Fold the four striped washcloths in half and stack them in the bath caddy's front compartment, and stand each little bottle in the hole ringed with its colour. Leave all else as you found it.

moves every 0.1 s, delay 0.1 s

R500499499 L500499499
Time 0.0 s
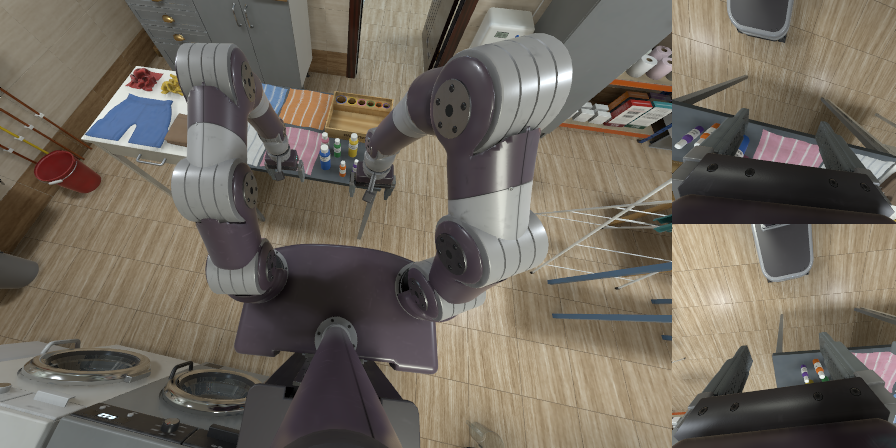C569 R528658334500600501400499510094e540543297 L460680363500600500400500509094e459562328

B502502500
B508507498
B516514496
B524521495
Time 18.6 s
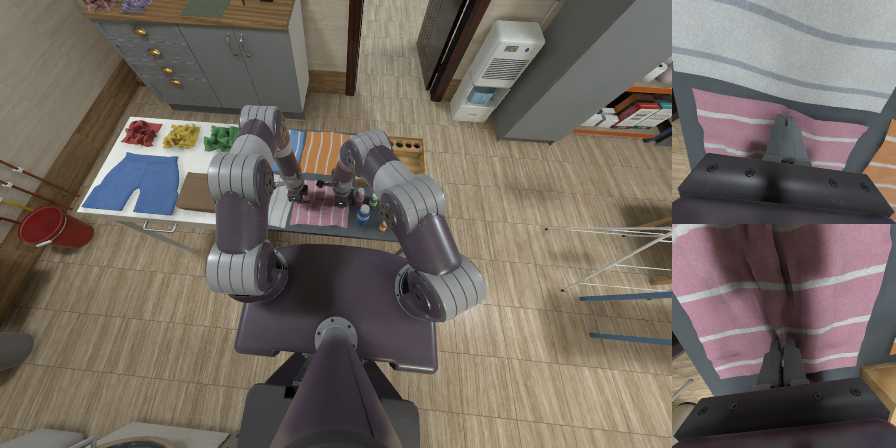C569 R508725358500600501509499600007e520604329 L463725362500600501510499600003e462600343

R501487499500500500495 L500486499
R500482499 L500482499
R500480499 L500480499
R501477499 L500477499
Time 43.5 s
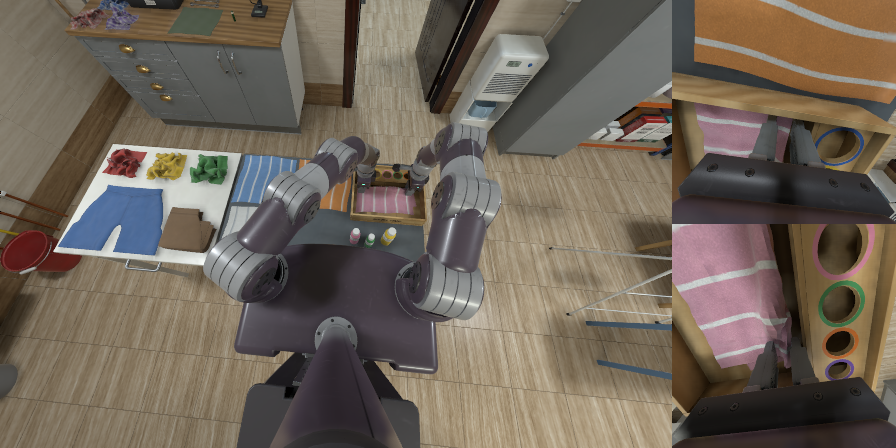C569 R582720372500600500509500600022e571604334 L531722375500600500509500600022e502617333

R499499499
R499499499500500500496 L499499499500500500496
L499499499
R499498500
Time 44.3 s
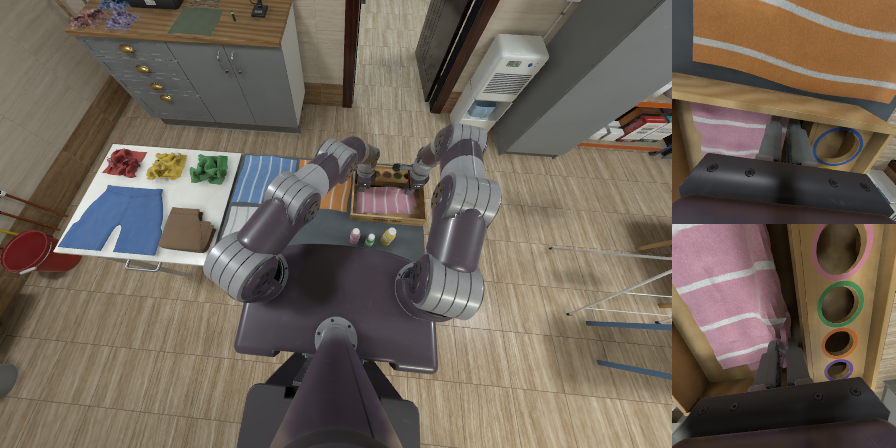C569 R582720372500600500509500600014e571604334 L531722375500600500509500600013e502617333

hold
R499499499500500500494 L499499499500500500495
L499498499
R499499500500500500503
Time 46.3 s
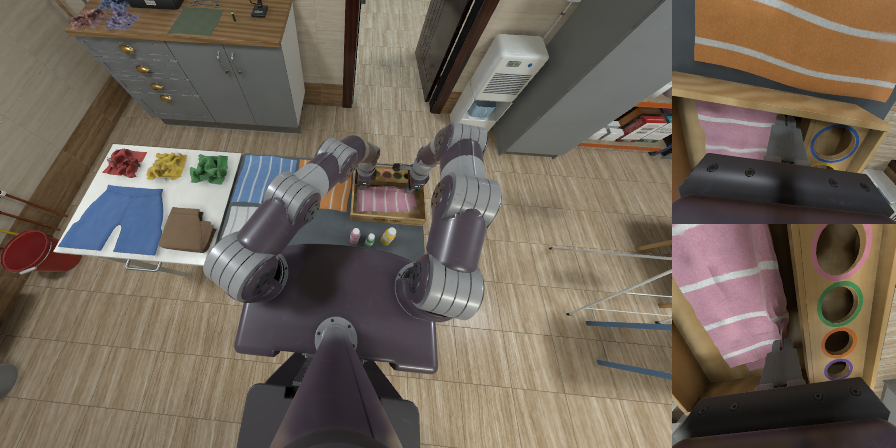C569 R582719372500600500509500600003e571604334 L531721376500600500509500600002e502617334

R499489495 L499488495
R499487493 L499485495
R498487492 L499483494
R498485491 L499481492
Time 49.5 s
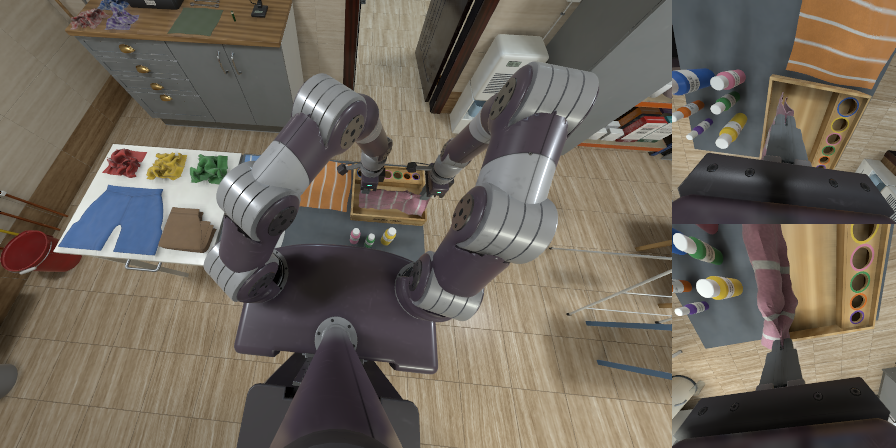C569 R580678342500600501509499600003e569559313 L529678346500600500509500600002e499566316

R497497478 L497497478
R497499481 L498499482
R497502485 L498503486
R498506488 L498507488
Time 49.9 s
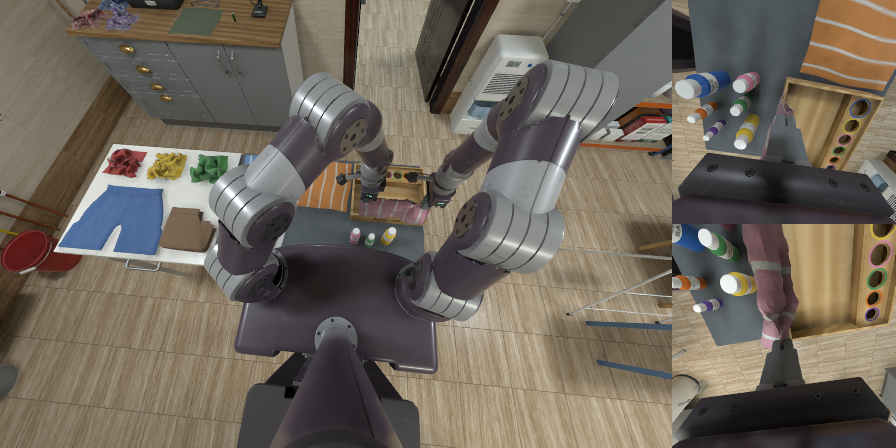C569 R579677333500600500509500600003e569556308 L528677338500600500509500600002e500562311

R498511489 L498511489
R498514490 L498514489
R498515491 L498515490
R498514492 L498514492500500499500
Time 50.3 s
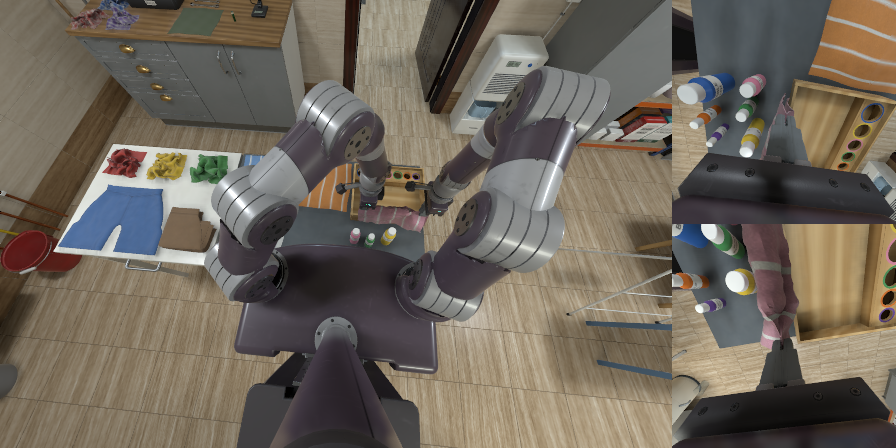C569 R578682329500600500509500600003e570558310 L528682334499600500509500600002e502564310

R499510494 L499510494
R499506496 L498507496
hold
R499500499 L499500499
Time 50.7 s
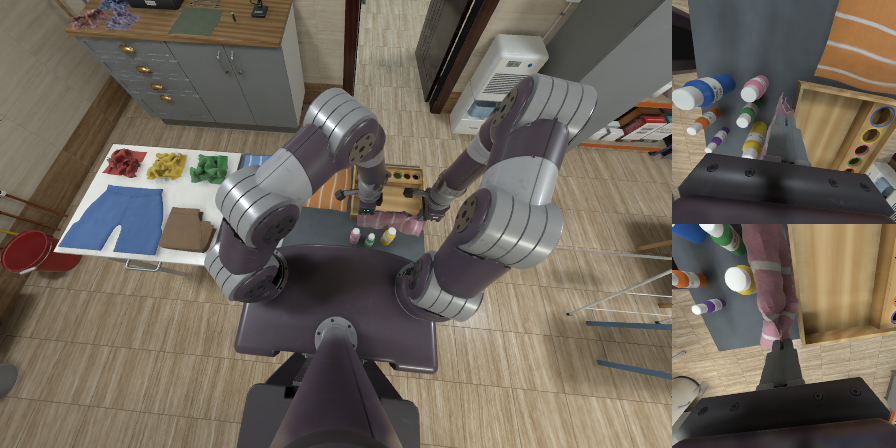C569 R578687327500600500509500600003e572562312 L527687331500600500509500600002e503568311

hold
hold
hold
hold
hold
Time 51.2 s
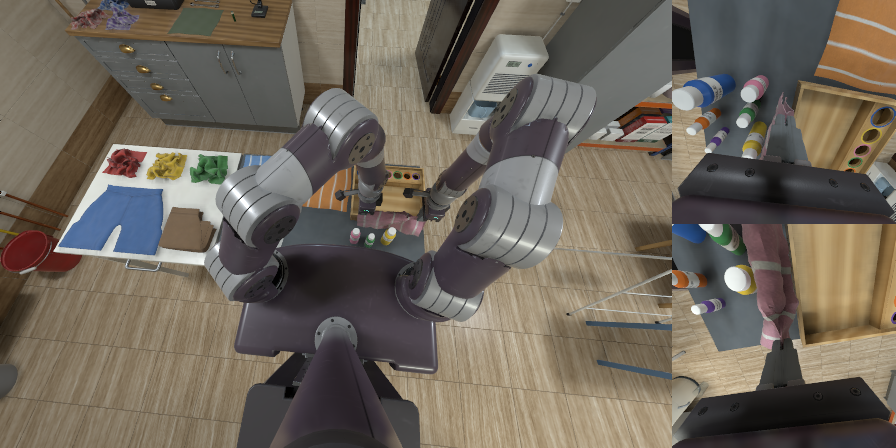C569 R578688327500600500509500600003e572562312 L527687331500600500509500600002e503568311

hold
hold
R499500501 L499500501
R499501503 L499501503
R499502507 L500503507
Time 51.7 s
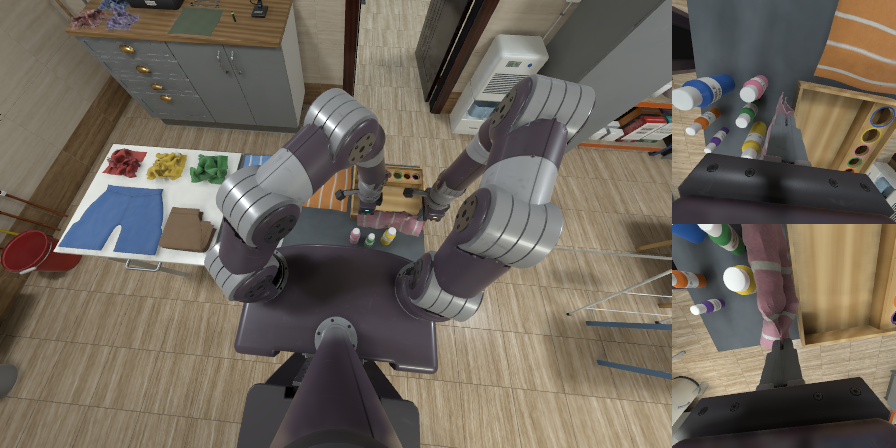C569 R578688327500600500509500600003e572563312 L527688332500600500509500600002e503568311

R500504510 L500504510
R500505512 L500505512
R500506513 L500506513
R500506513 L500506513
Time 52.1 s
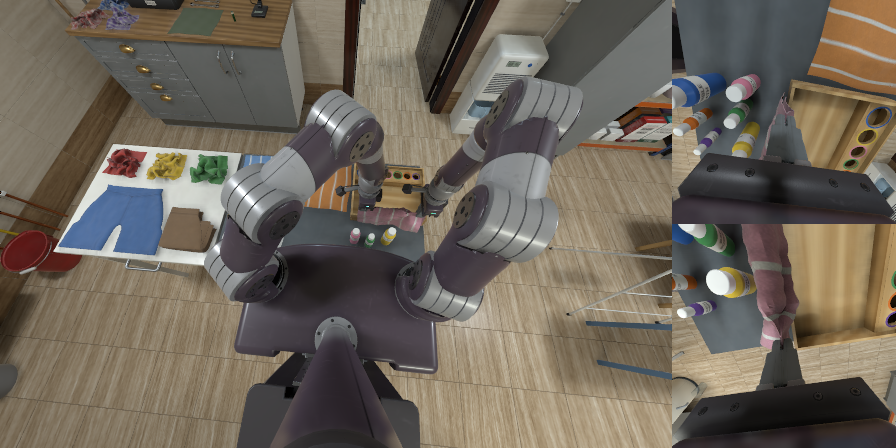C569 R578690331500600500509500600003e572565315 L528690336500600500509500600002e504571314

R500505513 L500505513
R500505513 L500505513
R501505513 L500506513
R501505513 L500506513
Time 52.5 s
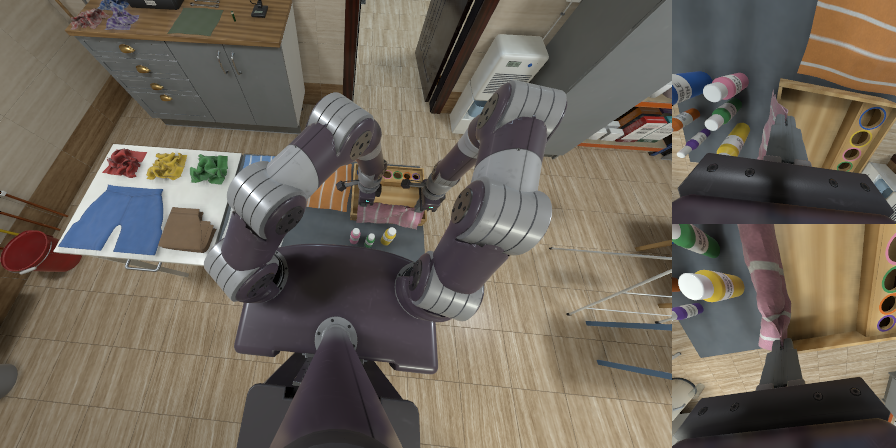C569 R579693338500600500509500600003e571569318 L528693343500600500509500600002e504575317

R500506513 L500506513
R500506513 L500506513
R500506513 L500507514
R500508513 L500508513
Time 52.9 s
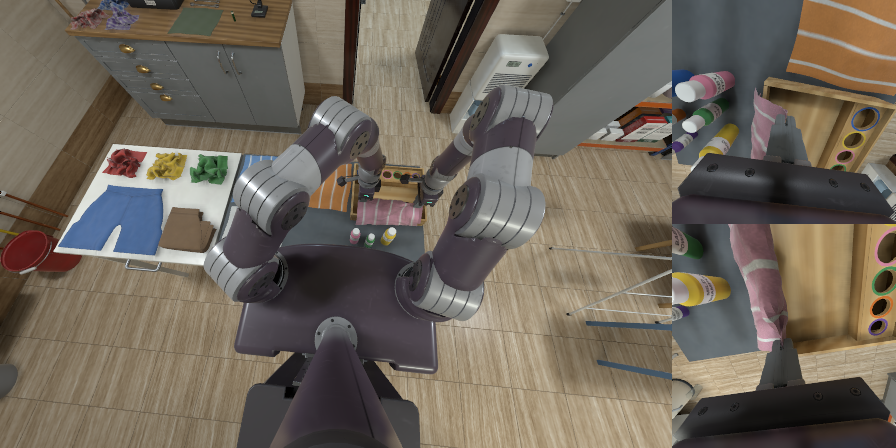C569 R580696344500600500509500600003e571573321 L529696349500600500509500600002e503579321

R500509513 L500508513
R500509513 L500509513
R500509512 L500511512
R500510511 L500511511
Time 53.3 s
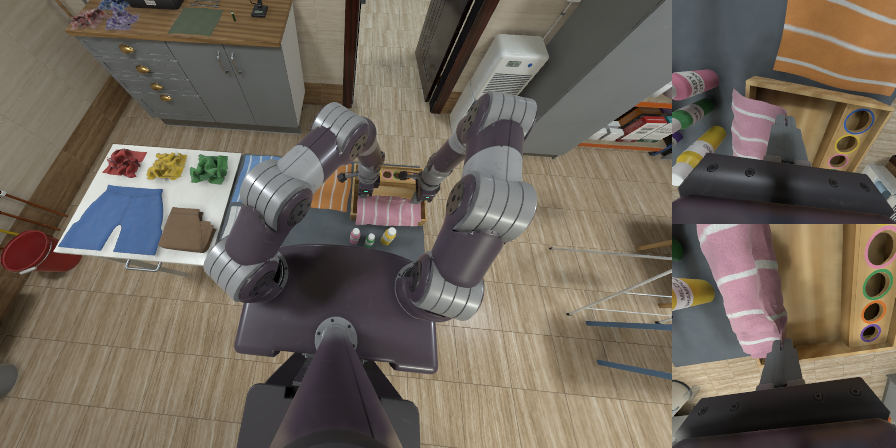C569 R580701351500600500509500600003e571578325 L529701355500600499509501600002e503585325

R500511511 L500510511
R500511512 L500511511
R500511511 L500512511
R500511510 L500512511
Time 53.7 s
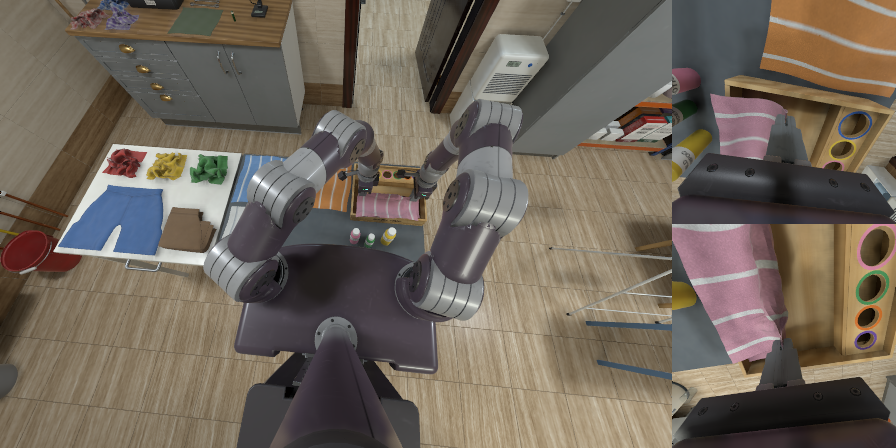C569 R581706356500600500509500600003e572585328 L530706361500600499509501600002e503592328

R500511510 L500511510
R500511510 L500511510
R500510510 L500510510
R500510509 L500510509
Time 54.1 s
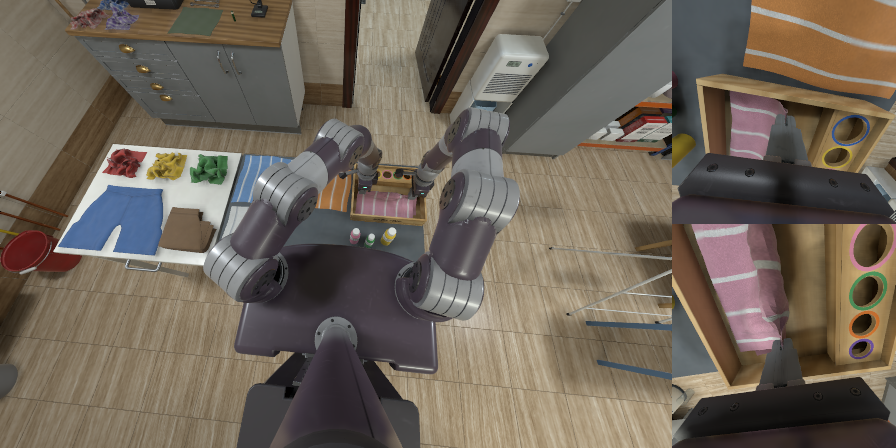C569 R581712361500600500509500600003e572591330 L530712366500600500509500600002e503600330

R500509509 L500509509
R500509509 L499509509
R500508508 L499509508
R500507508 L500507508
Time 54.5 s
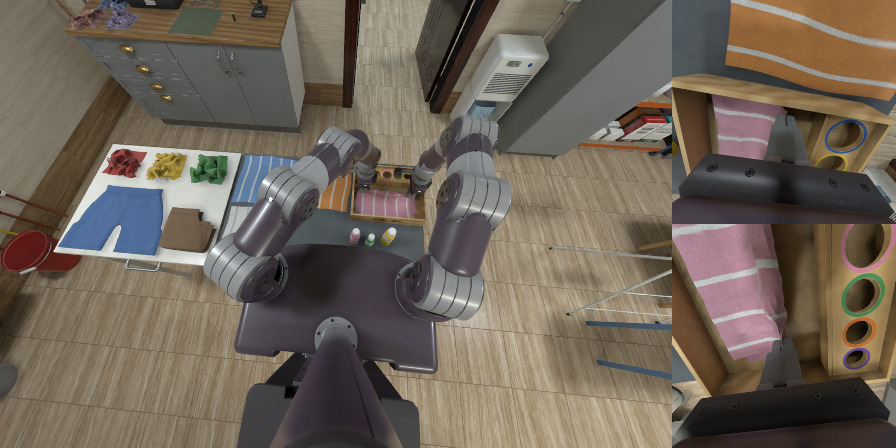C569 R581716365500600500509500600003e572598332 L531716369500600499509501600002e503607332

R500505508 L500506507
R500504507 L500505507
R500504507 L499504507
R500503507 L499503507
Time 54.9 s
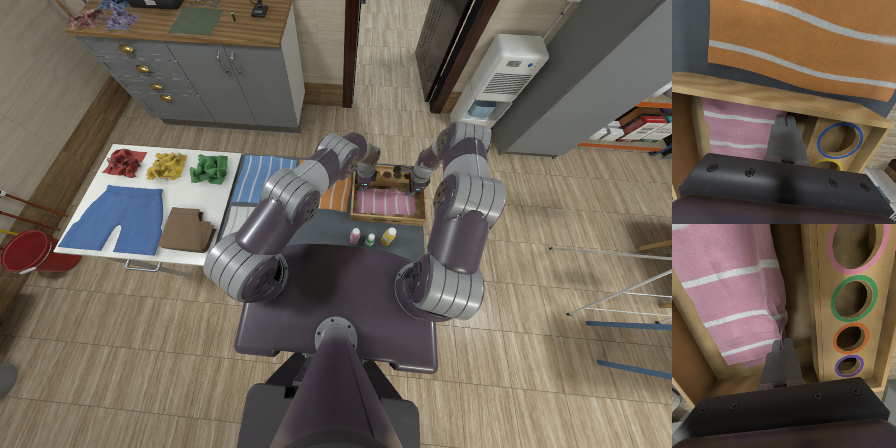C569 R582719369500600500509500600003e571602333 L531719374500600500509500600002e502612333

R499503506 L500503506
R499502504 L500502504
R499501502 L499500503
R500500501 L499500501
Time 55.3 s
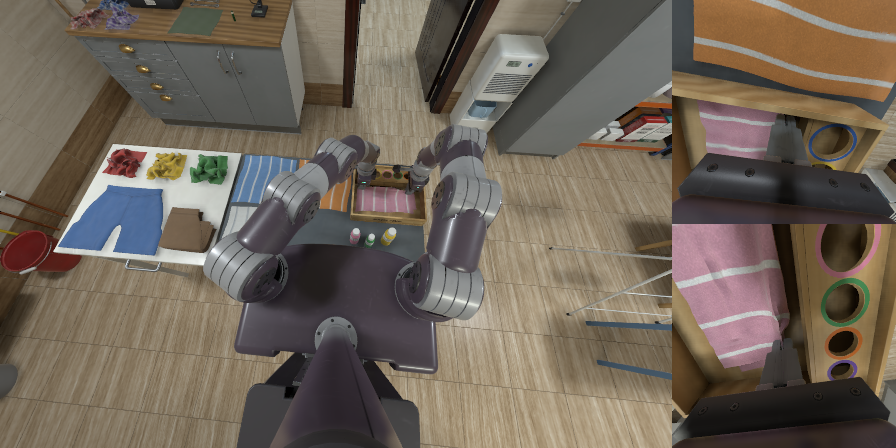C569 R582721372500600500509500600003e571605334 L531721377500600500509500600002e501617334

hold
hold
R499500501500500500510 L499500499500500500510
R499500502500500500511 L499500500500500500512
R500500502
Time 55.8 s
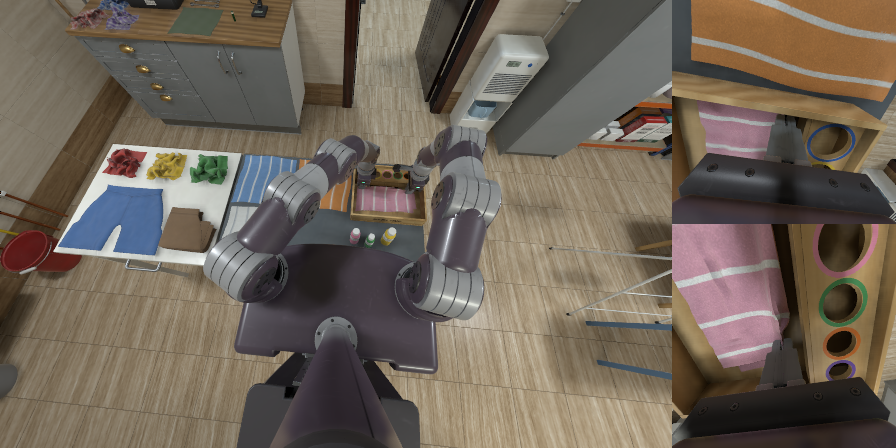C569 R582721372500600500509500600003e571606334 L531721377500600500509500600002e501618334

R500498501 L499498500
R499498500
R499497500 L499497499
R499497499 L499497499
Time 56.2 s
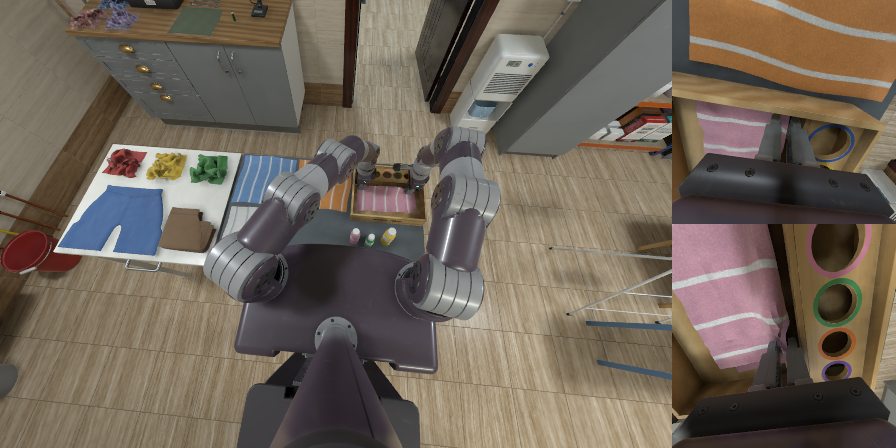C569 R582721373500600500509500600014e571607334 L531721377500600500509500600014e501618334

R499496499 L499496499
R499495499 L499494499
R499492499 L499492499
R499488499 L499490499
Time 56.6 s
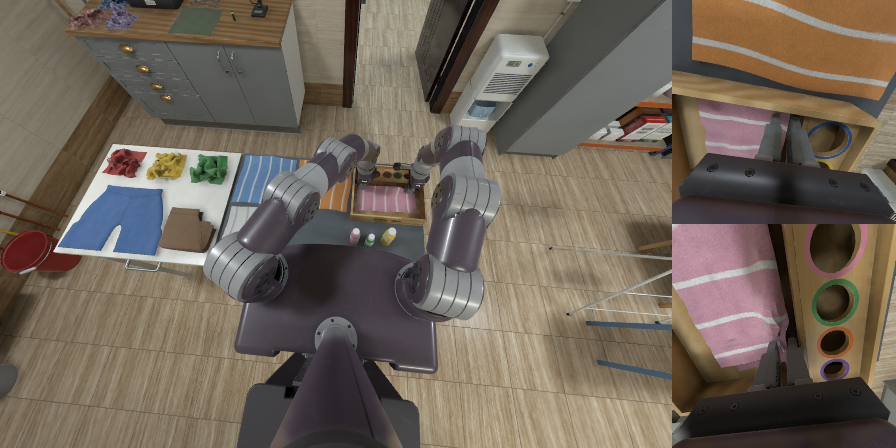C569 R582720373500600500509500600014e571605334 L531720377500600500509500600014e501616334

R499486499500500500503 L499486499500500500503
R499485499 L499484498
R498483499500500500503 L499482500500500500503
R497480499 L497480499
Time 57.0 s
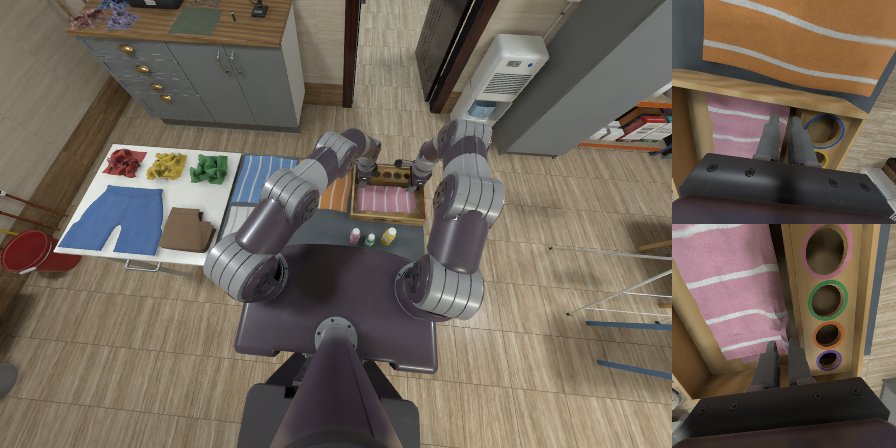C569 R582715373500600500509500600017e571600333 L531715377500600500509500600017e501611334

R495477499500500500507 L496478499500500500507
R493474500 L494475500
R492474500500500500503 L493474500500500500503
R493479499 L494479500
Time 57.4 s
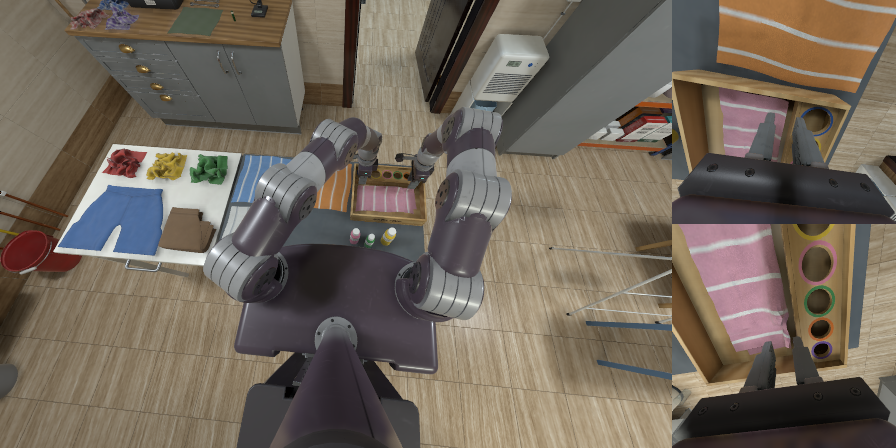C569 R581705373500600501509500600027e570592332 L530705377500600500509500600027e500602334

R495485499 L495485499
R497492500 L497492499
hold
hold
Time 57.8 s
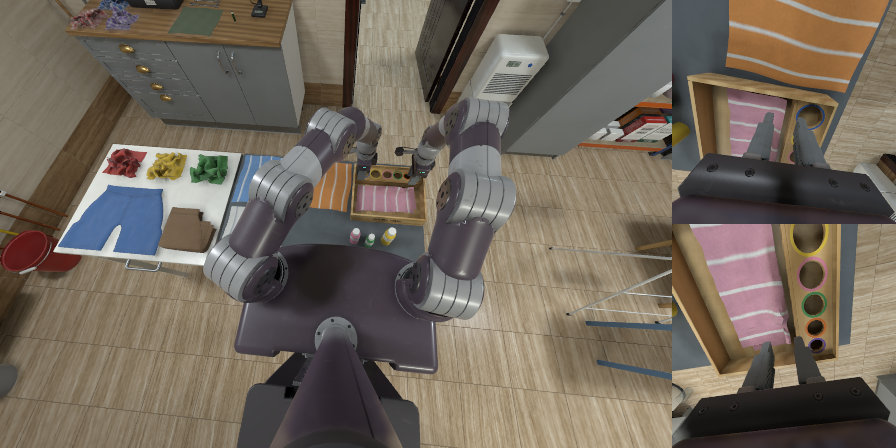C569 R579698374500600500509500600030e568586331 L529698378500600500509500600030e499595333

hold
R495499499 L495499499
R490499499 L491499500
R484499500 L484499501
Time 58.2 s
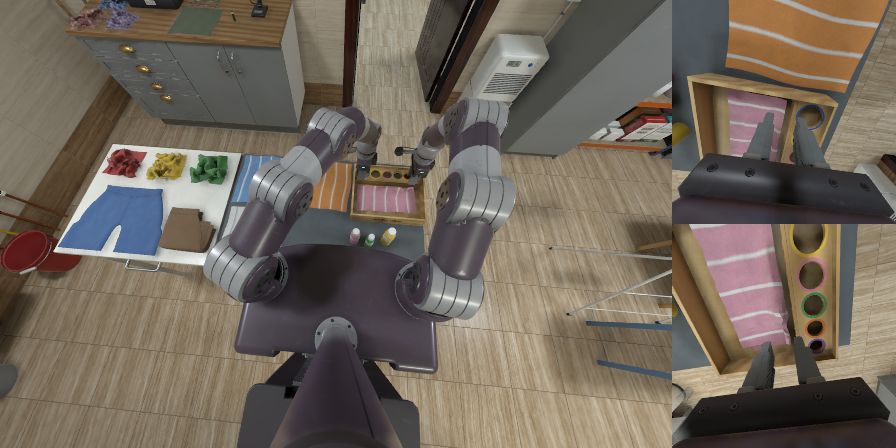C569 R578698374499600500509500600030e568586331 L528698378500600500509500600030e499595333

R478499501500500499503 L478499500500500500503
R472499502 L472499501
R467499502 L466499502
R464499502 L463499502
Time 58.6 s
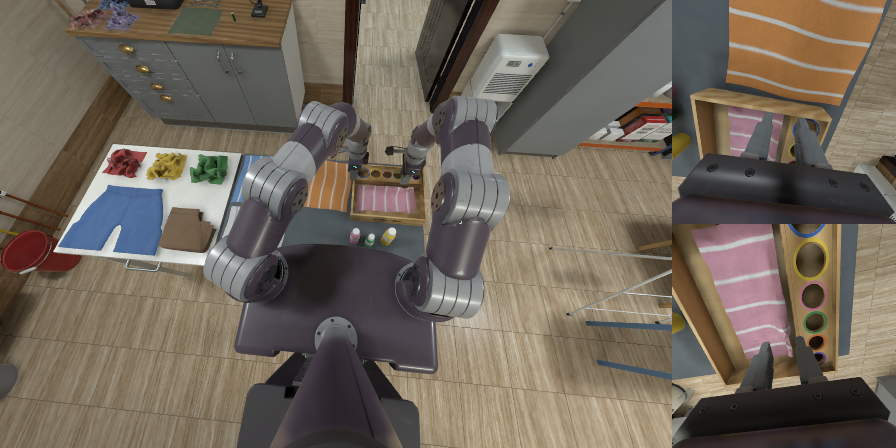C569 R569698375500600500509500600033e562586332 L519698379500600500509500600033e494592335

R461499502500500500504 L460499502500500500504
R459499503 L458499503
R458499503 L457499503500500501500
R458499503 L458499503
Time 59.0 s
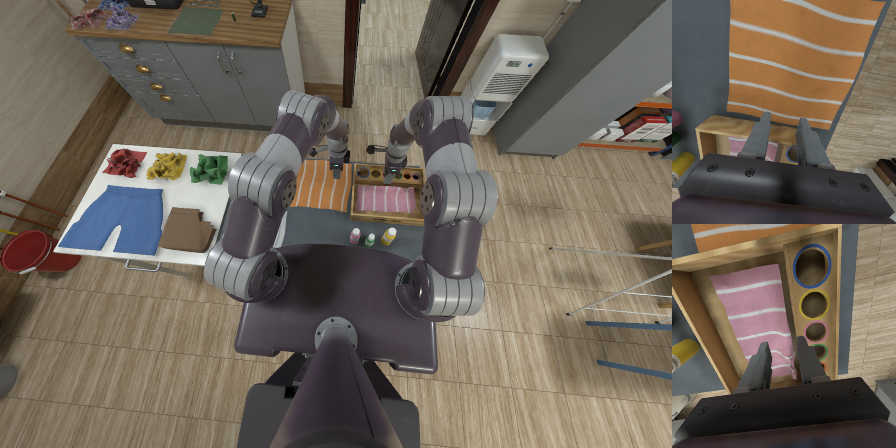C569 R554698376501600500509500600037e551586333 L505698380501600500509500600037e484588338

R460499503500500501503 L459500502500500501503
R462499502 L461499502
R464500502 L464500502
R468500502 L468500502
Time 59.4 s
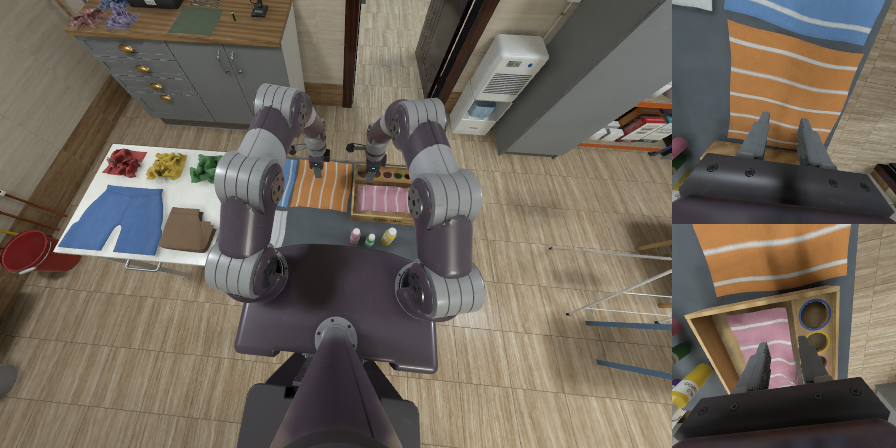C569 R534698378500600500509500600040e541588333 L484698382500600500509500600040e474586340

R473500502 L472500501
R477501501 L476500501
R479502501 L478502501
R480504500 L479504501
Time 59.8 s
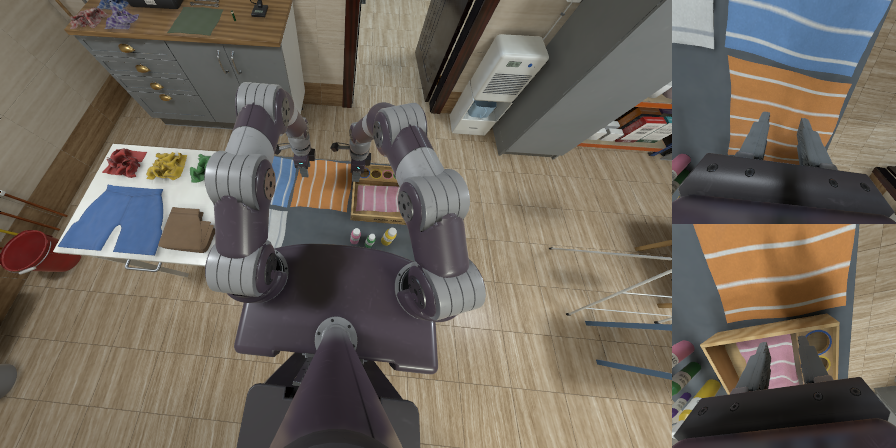C569 R523699379500600500509500600040e533591332 L473699383500600500509500600040e466586341

R482506501 L482506501
R486508501501500500500 L486507501
R491508499 L491508500
R496510499 L496511499
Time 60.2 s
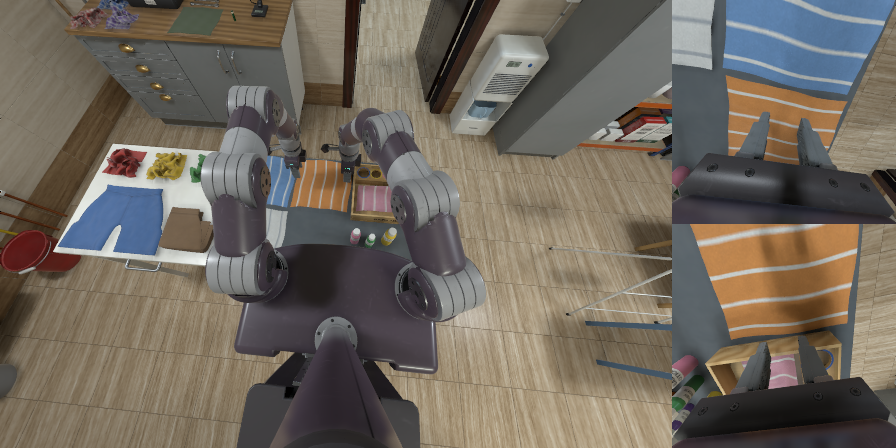C569 R514702380500600500509500600040e528596332 L463702384500600500509500600040e461589342

R500514499 L500514499
R501516499 L501515500
R502517499 L501517499
R501514499 L501514499
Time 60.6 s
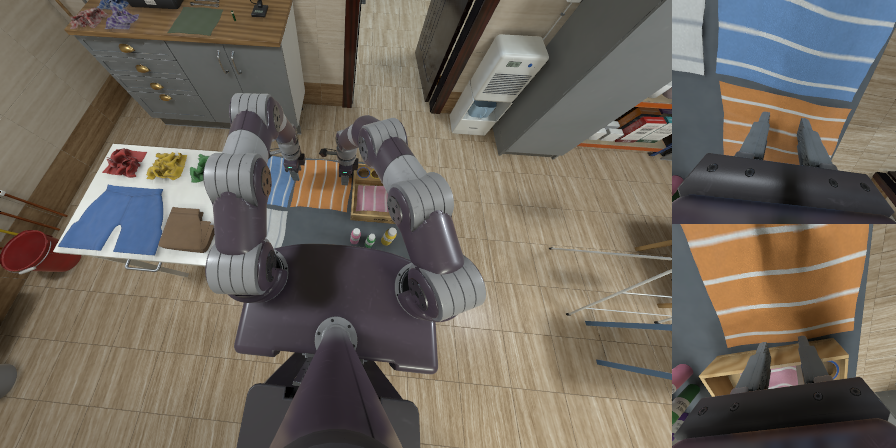C569 R512708380500600500509500600040e527601333 L462708384500600500509500600040e460594343

R501510499 L501509498
R500504499 L500504498
hold
R501499498
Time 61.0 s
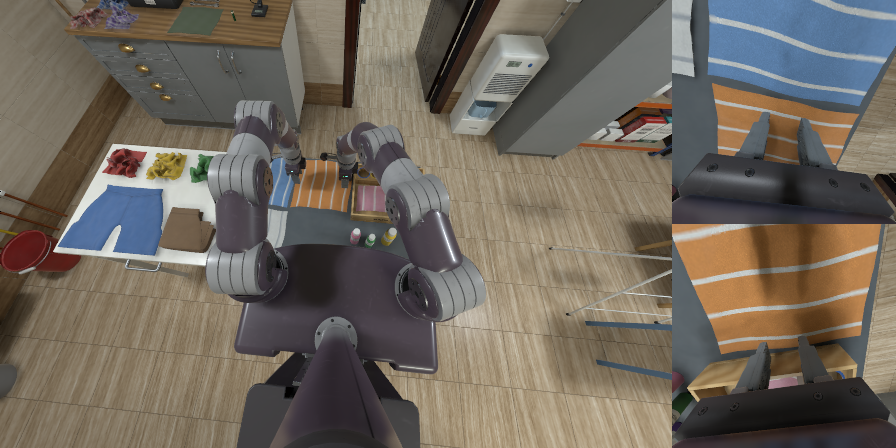C569 R512713380500600500509500600040e527606333 L462713384500600500509500600040e460598344

hold
hold
hold
R502499499 L502498499
L503498499
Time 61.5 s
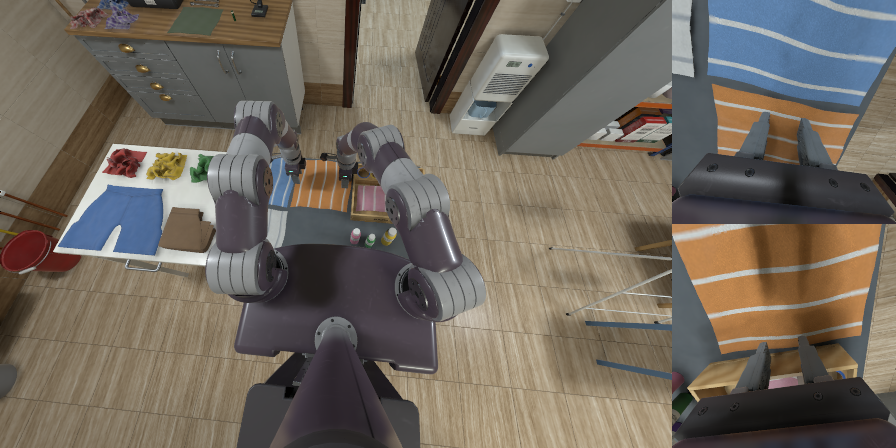C569 R512713380500600500509500600040e527606333 L462713384500600500509500600040e460598344

hold
R501499499
hold
hold
R501503499 L500504499
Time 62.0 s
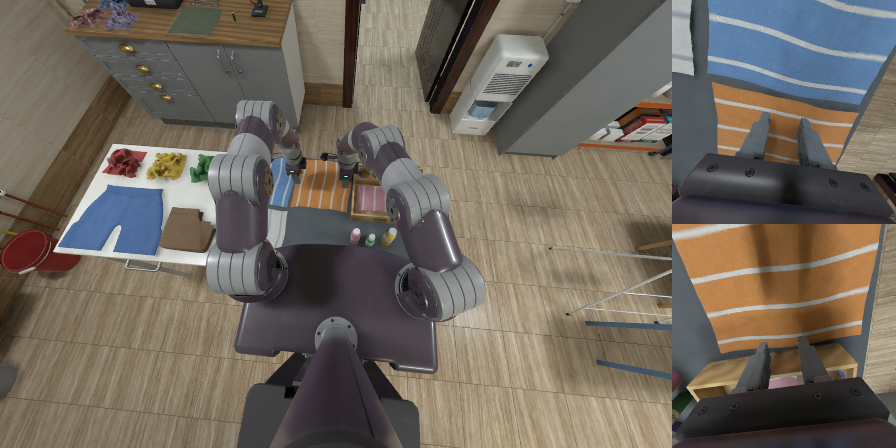C569 R513713380500600500509500600040e527606333 L462713384500600500509500600040e461598344

R501509499 L501509500
R501514500 L501514501
R501517501 L501516501
R501517499 L500516500
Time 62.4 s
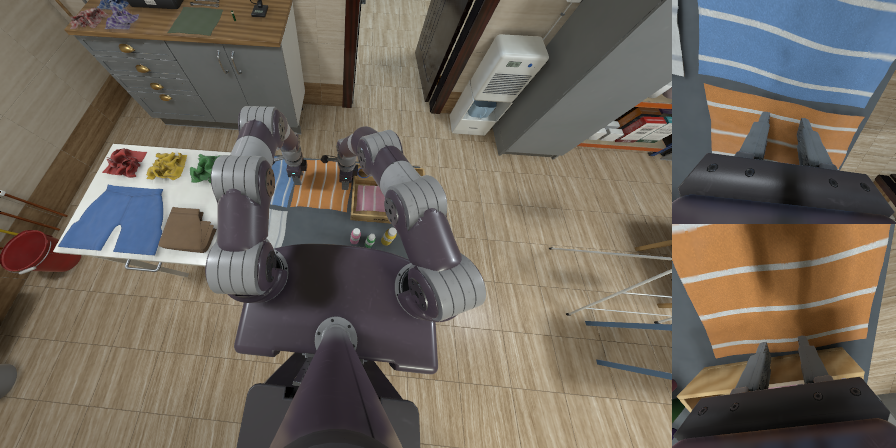C569 R513717380500600500509500600040e527610334 L463717385500600500509500600040e461602345

R501513499 L500513500
R501509499 L501509500
R501506499 L501506499
R501503499 L501503499
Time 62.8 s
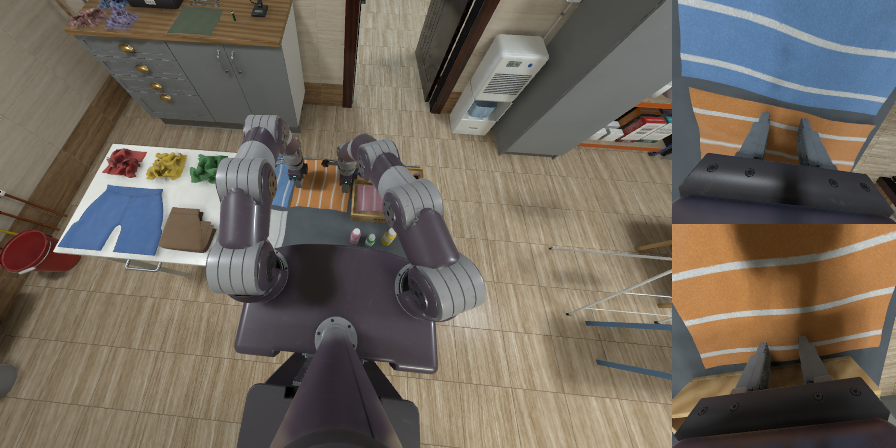C569 R513724380500600500509500600040e528616333 L463723385500600500509500600040e461609345

R501503498 L500503499
R500502499 L500502499
R500502499 L501501499
hold
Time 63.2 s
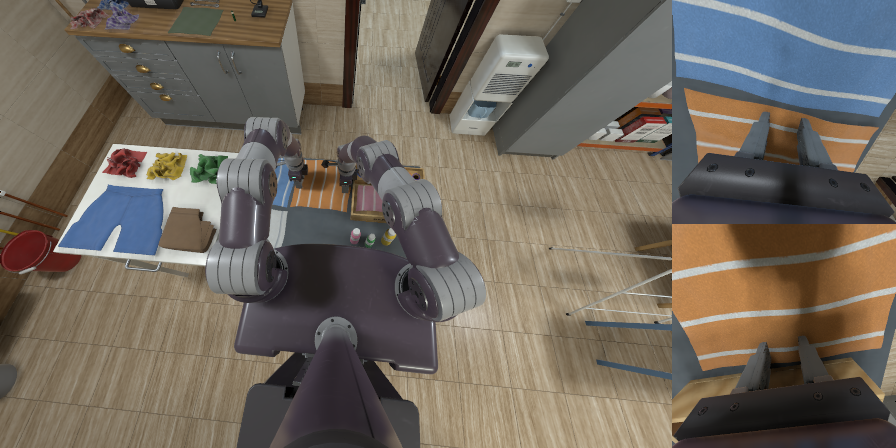C569 R513725381500600500509500600040e528618334 L462725386500600500509500600040e461610346

hold
R501502499500500500496 L500500499500500500496
hold
hold
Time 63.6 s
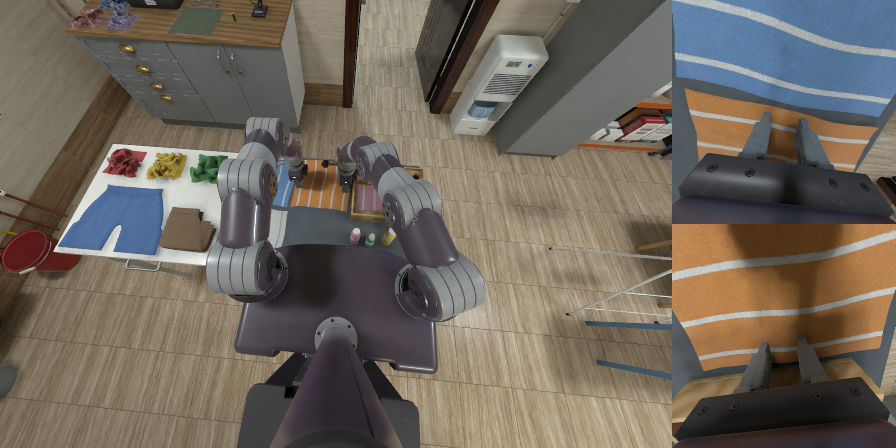C569 R513725381501600500509500600036e528618334 L462725386499600500509500600036e461610346

hold
R500502498500500501495 L501500499500500500495
hold
hold
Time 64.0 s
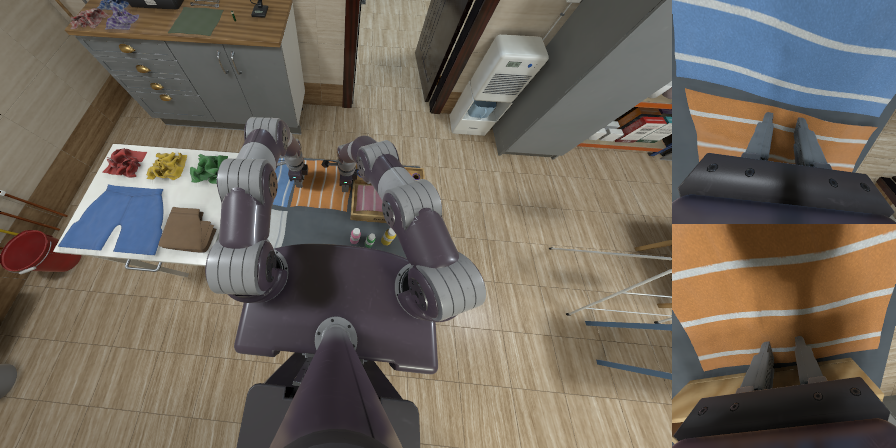C569 R513725381500600501509499600032e528618334 L462725386500600500509500600032e461610346

hold
R501502498500500500496 L500500499500500499496
hold
L500500499500500500500
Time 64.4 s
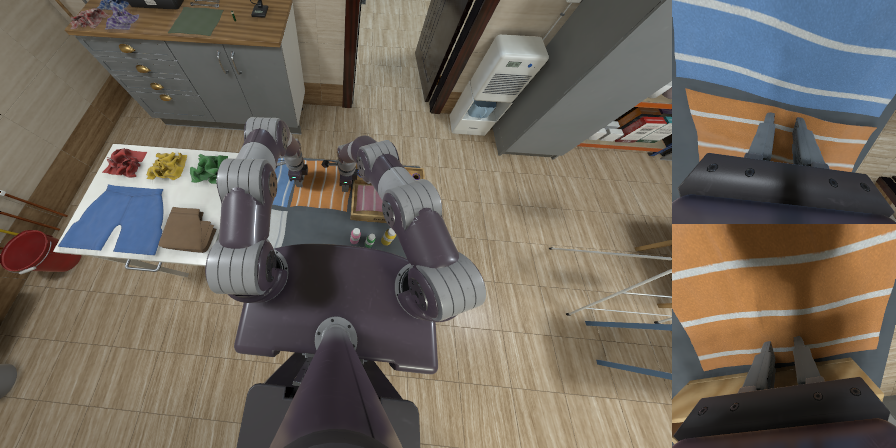C569 R513725381500600501509499600029e528618334 L462725386500600500509500600028e460610346

hold
R501502498499500500495 L501500499500500500496
hold
R500502498500500500500
